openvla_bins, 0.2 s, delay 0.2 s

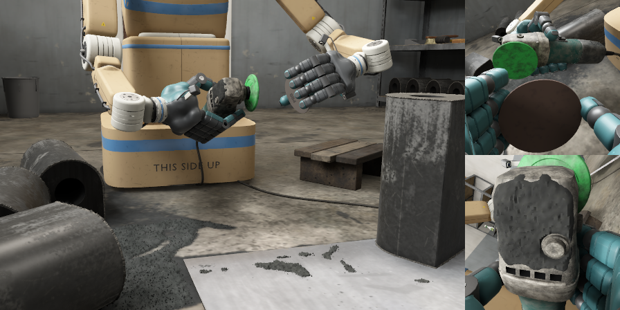R -27 -129 1243, 79 -12 60, 28 94 -18, 59, tips 0 -41 179, 43 43 184, 14 44 184, -14 43 184, -43 43 184. L 164 -163 1264, -89 41 -21, -16 15 97, 88, tips 0 61 180, 43 -53 184, 14 -53 184, -14 -53 184, -43 -53 184. Camera 408, 1 -98 -20

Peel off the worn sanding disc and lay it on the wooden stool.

128 128 128 128 128 128 72 128 128 128 128 128 128 128 128 128 128 128 128 128 128 128 146 129 156 144 121 104 120 128 128 128 128 128 128 128 128 128 128 128 128 128 128 128
